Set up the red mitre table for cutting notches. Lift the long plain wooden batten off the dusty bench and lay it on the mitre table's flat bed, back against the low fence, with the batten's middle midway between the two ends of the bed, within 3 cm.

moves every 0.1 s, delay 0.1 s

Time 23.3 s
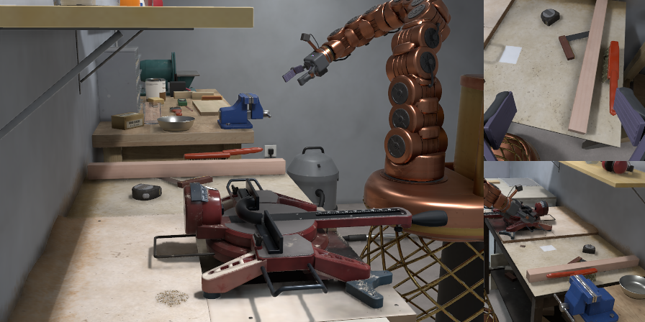C513 R542541712423555468461499592096e629483694

hold
R497502500500500499500
R492505499499500498500
R483511499498501496500
R473517499498501494500
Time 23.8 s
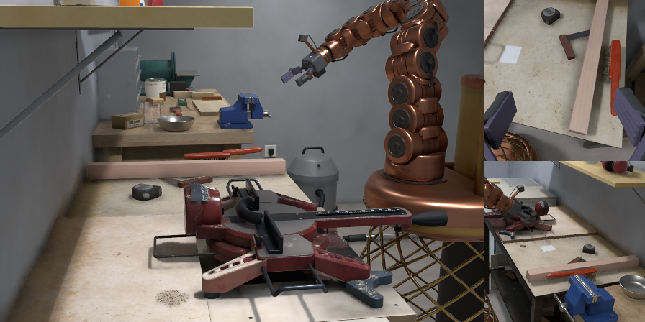C513 R539543712424556468461501592096e627483694

R463523498498502492500
R456527497498503491500
R453531497498503490500
R452532497499504490474
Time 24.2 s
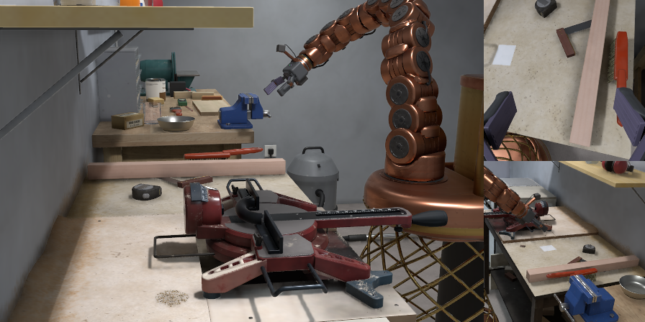C513 R523553711431564467464509593096e610484698

R452531497501505491500
R452532496502505492500
R452532497503506492500
R453533496504506493500
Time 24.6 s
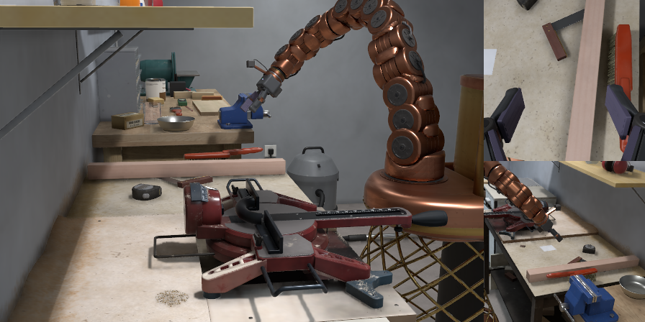C513 R506564710437572470470512594082e586487699

R452532497505506494500
R452531498506506496500
R452532497506506497500
R453532496506506498500
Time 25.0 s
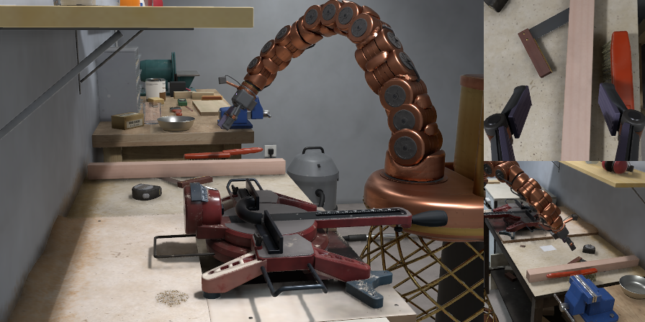C513 R483580709443580480478509597070e562493695

R456530496506505499500
R461526497506504500500
R470519499504503501500
R481514498503503501500
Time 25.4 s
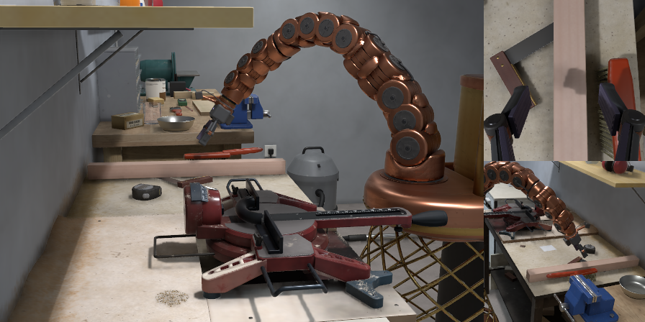C513 R466591707444582489484502599070e544503690

R490507500
hold
hold
hold
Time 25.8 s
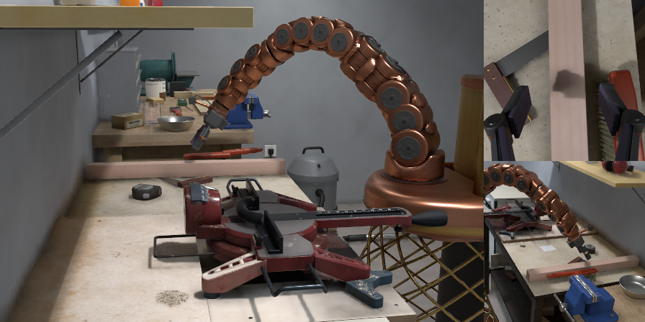C513 R462594707443582492486500599070e539506688

hold
R498505499500500500494
R495511499
R492521499
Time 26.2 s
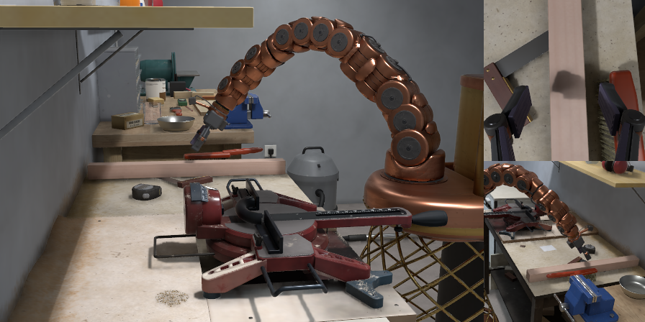C513 R461595707443582492486500599068e539507688

R490527499
R490528499
R493522499
R495518500
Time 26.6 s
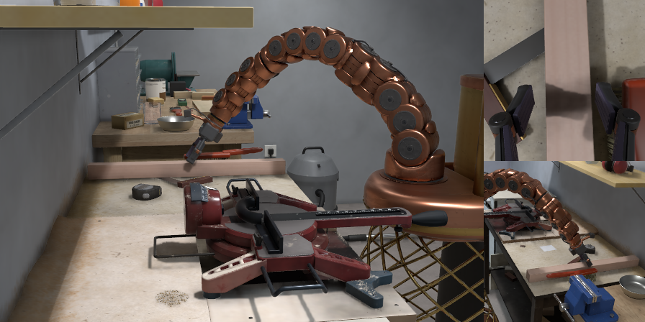C513 R457606707444582492486501599064e534515689

R496518500
R497516500
R499512500
R499506500
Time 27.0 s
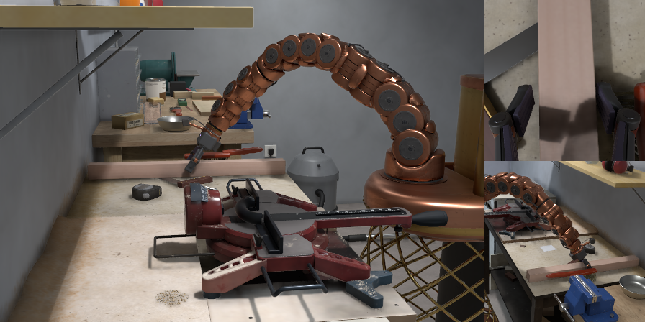C513 R456613707443582492486500599064e531521690

hold
hold
R500500500500500500460
R500500500500500500460
R500500500500500500460
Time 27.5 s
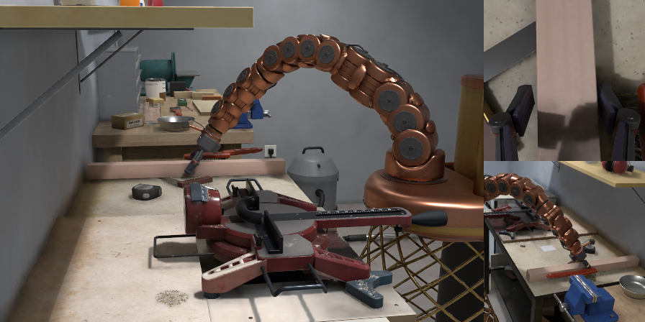C513 R456614707443582492486500599064e531522690

R500499500500500500460
R500500499500500500460
R500500499500500500490
R500500499500500500490
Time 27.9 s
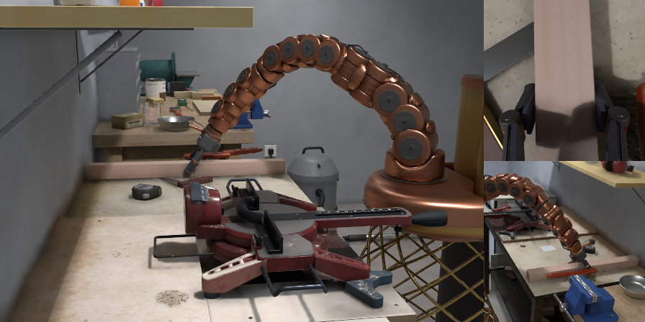C513 R456614707443582492486500599051e531522690

R500500499500500500490
hold
hold
hold
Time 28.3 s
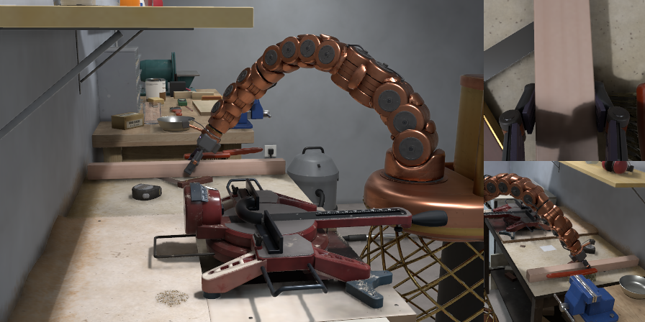C513 R456614707443582492486500599051e531522690

hold
R503496498
R506492497
R507485497
R508478498
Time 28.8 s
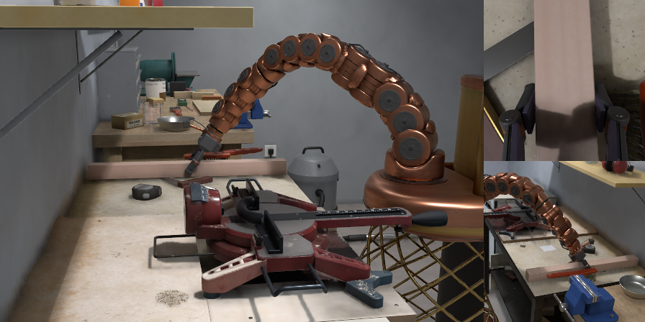C513 R457613706443582492487500599051e532521689

R510466498
R511458497
R510456497
R509462497
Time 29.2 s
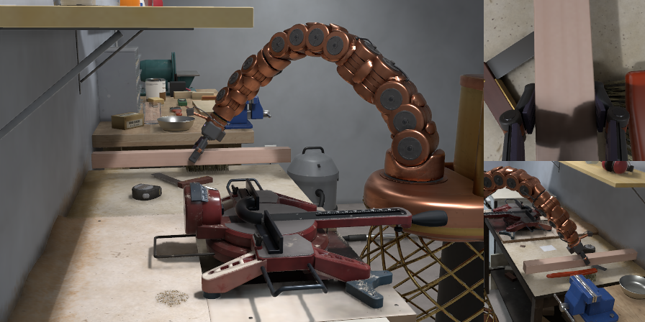C513 R461601705444582492487500599051e537510687

R506470498
R504479499
R501490500
hold
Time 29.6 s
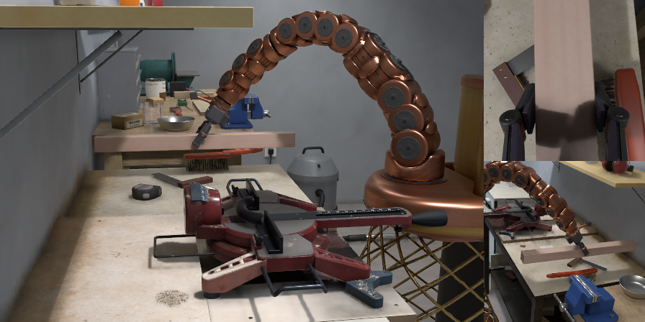C513 R463589704444582492487500599051e541501685

hold
R501498500
hold
R503496499500499500500
R506493496500498500500
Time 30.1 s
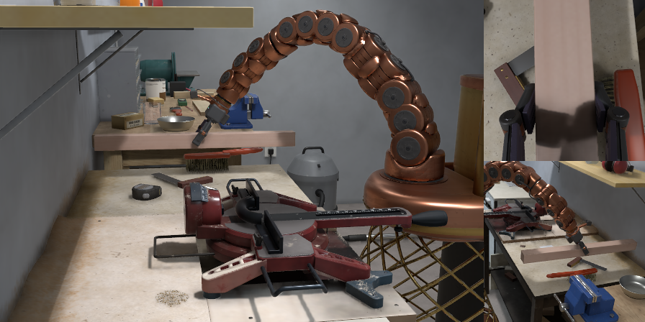C513 R463589704443582492486500599051e541501685

R513487492500496500500
R521480487500493501500
R529473482500491501500
R535468477500489500500
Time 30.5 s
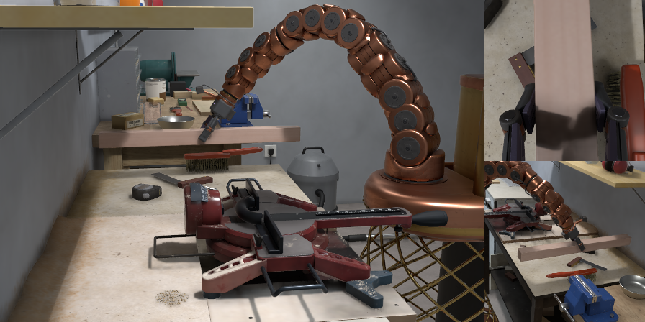C513 R470583700443582488478500598051e546497685

R538467473500487499500
R539467470500486500500
R538473465499486500500
R536476462499485500500
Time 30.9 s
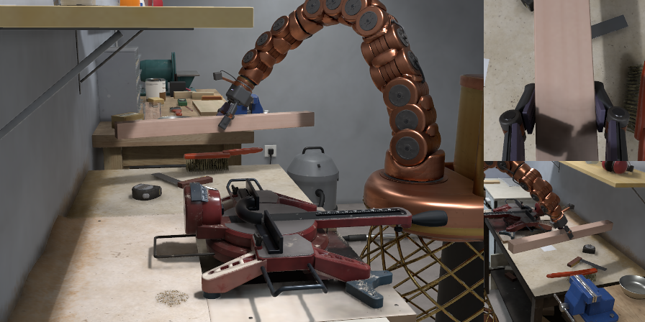C513 R485571688447582477460499592051e560485681

R534481458500484499500
R532485453500483499500
R529489451500483499500
R528491449499482500500
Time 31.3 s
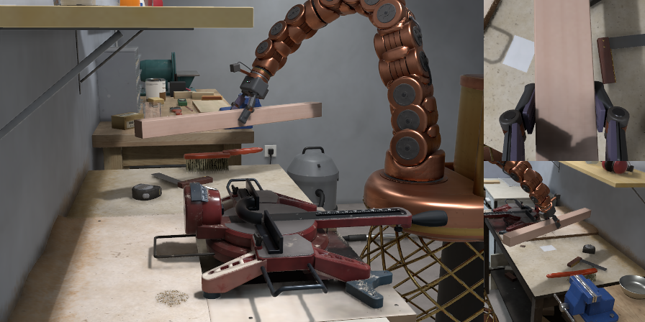C513 R499564670454582466439499580051e572477675

R527494448499482500500
R527493449499482500500
R527493448499483499500
R527494448499483499500
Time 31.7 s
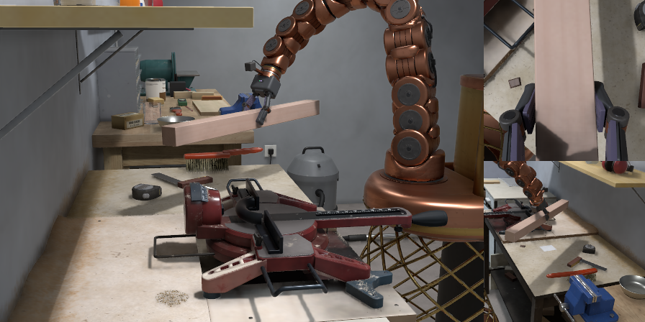C513 R510562649465582455421499561051e577473667

R525494448499483500500
R523496448499483500500
R521499446499484500500
R519500446499485500500
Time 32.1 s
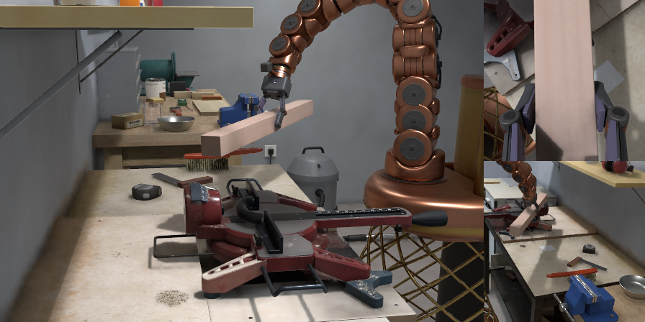C513 R520561627477582448408500540051e580471658

R517500446499486500500
R515501445499487500500
R513504444499488500500
R511506444498488500500
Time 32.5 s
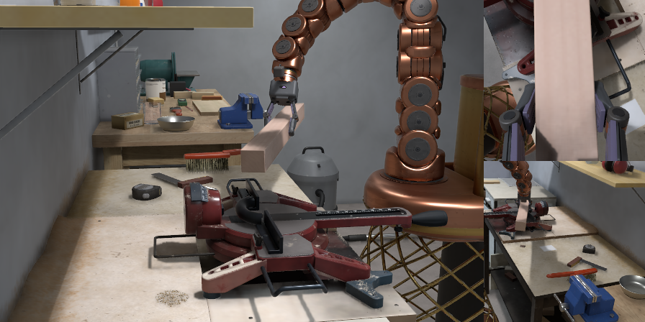C513 R526563604488583445402499520051e578470647

R509507445498489500500
R506508445498490500500e479508476
R504510446499491500500e477509473
R502511446499492500500e475510470
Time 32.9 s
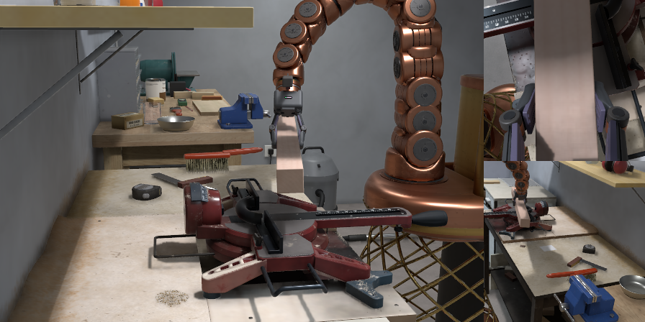C513 R529567581497582443400500504051e571472636

R500511446499493500500
R498512446499494500500
R497514446499494500500
R497515447499495500500
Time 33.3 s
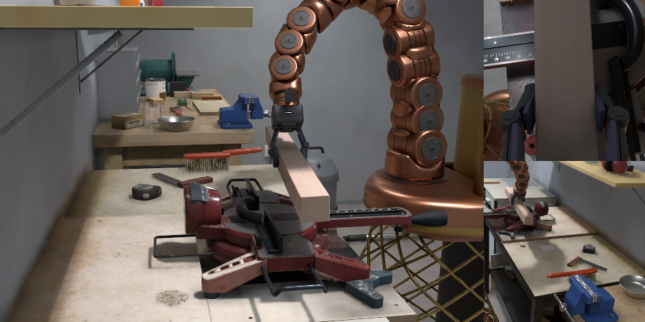C513 R529572561503582444400500495051e560476621

R496514451499495500500
R495512456499496500500
R497508466499497501500
R499506478
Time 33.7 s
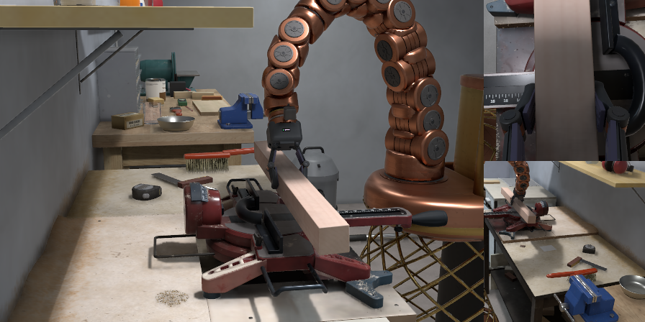C513 R527579538509582444401501486051e551482604

R499501489
hold
hold
hold
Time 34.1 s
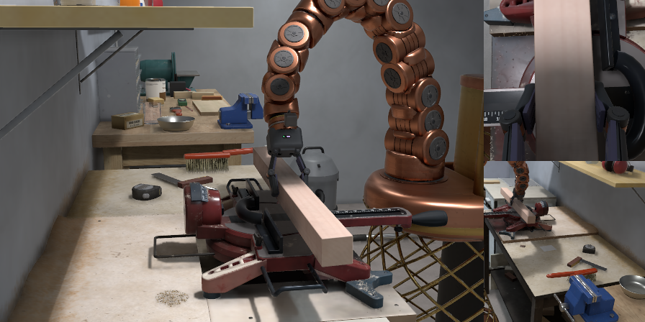C513 R527581533508582443401500486051e549484599

hold
R498502501
R495507502
R493512503
R492513503
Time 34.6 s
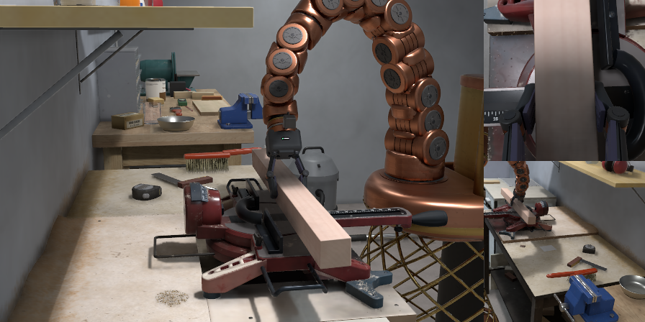C513 R526582533508582443401500485051e548486599

R492514503
R491512503
R492506502500500500500
R493501501
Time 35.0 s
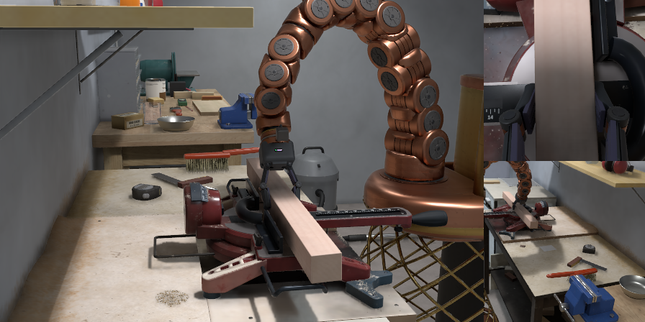C513 R522589534508582443401500485051e542491599

R494498500
R496498500
R498498500
hold
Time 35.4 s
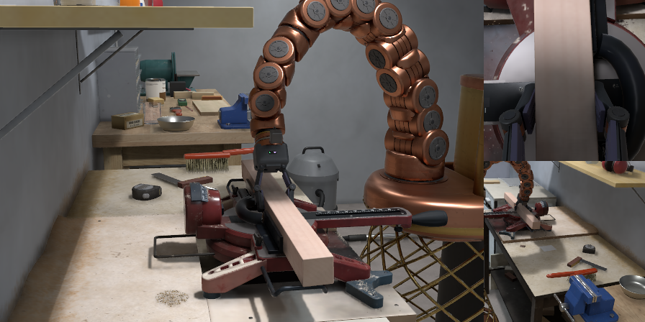C513 R520590534508582443401500485051e541492598

hold
R500500500500500500510
R500500500500500500509
hold
hold
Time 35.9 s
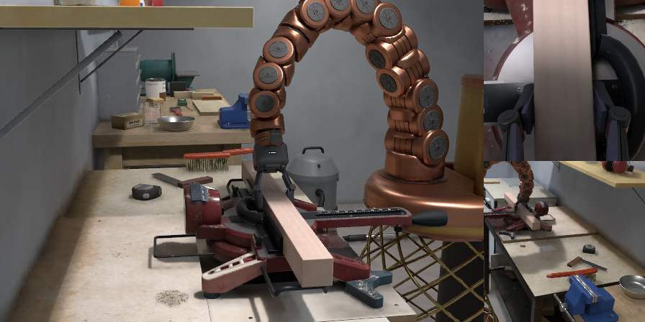C513 R519590534508582443401500485055e541492598

R501499501
R501494503
R501487506
R499480509
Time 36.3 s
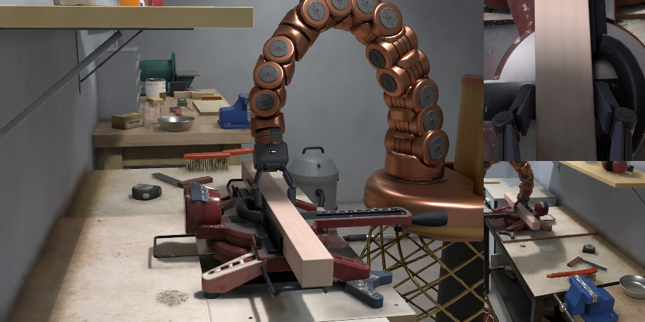C513 R520589535508582443401500485060e541491599

R499474512500500500520
R501472513
R507469514
R513465516500500499500
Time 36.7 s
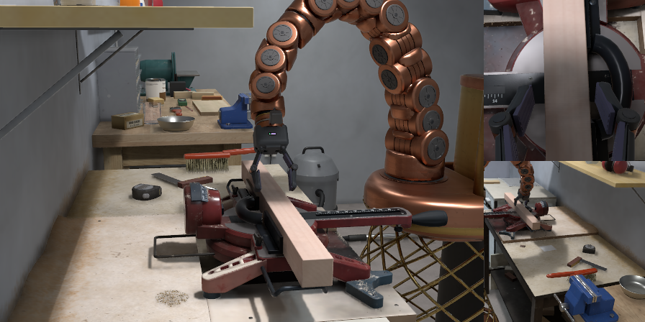C513 R520579539508582443401499485067e546484603

R516463517
R516468516
R512475512
R507483508
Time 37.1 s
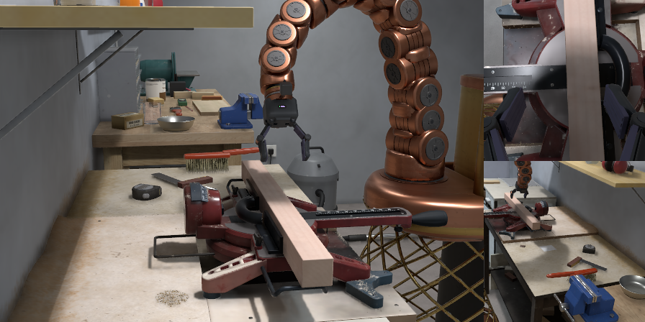C513 R526565546508582443401500486080e557474609

R504491504
hold
hold
hold
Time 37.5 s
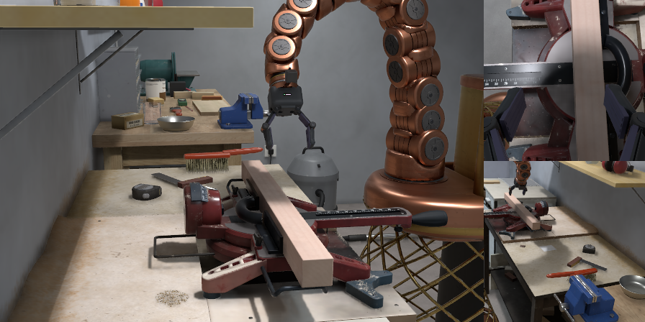C513 R528560548508582443401500485080e561471610

hold
hold
hold
hold
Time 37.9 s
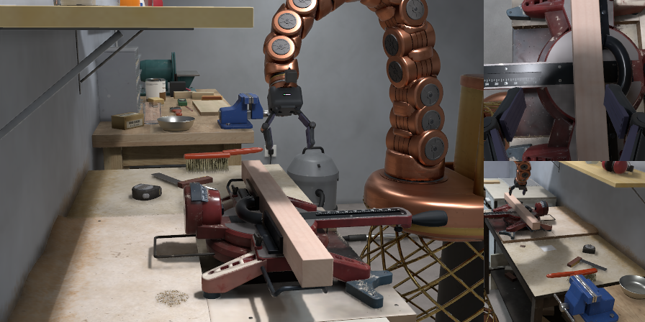C513 R528560548509582443401500485080e561471610

hold
hold
hold
hold
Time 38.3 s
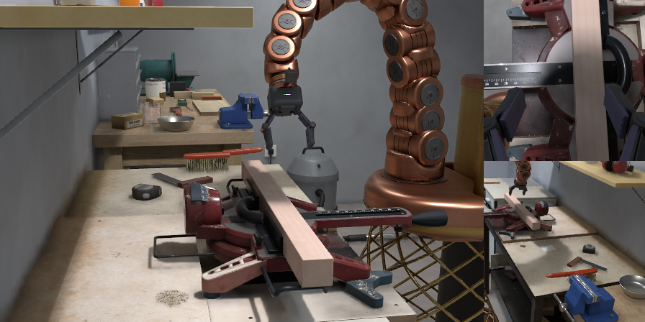C513 R528560548509582443401500485080e561471610

done
